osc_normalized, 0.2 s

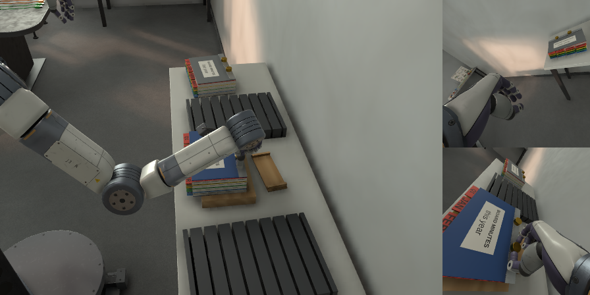R 512 -516 98, 3 1 -100, 82 57 3, 11, tips 18 28 107, 18 65 108, 6 43 74, -10 40 66, -21 39 60. L 499 290 283, 17 0 -99, -99 0 -17, 10, tips 15 -35 124, 21 -59 126, 4 -60 125, -12 -60 121, -28 -62 109. Base. Camera -105 -1003 818, 56 51 -65, 68 -74 0

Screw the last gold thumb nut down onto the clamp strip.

[0.000, 0.000, 0.000, 0.004, 0.000, 0.018, 0.81, 0.001, 0.017, -0.008, 0.003, -0.009, -0.010, 0.000, 0.001, -0.006, 0.000, 0.000, 0.000, 0.000, 0.000, 0.000, 0.000, 0.000, 0.000, 0.000, 0.000, 0.000, 0.79, 0.000, 0.000, 0.000, 0.000, 0.000, 0.000, 0.000, 0.000, 0.000, 0.000, 0.000, 0.000, 0.000, 0.000, 0.000, 0.000, 0.000, 0.000]
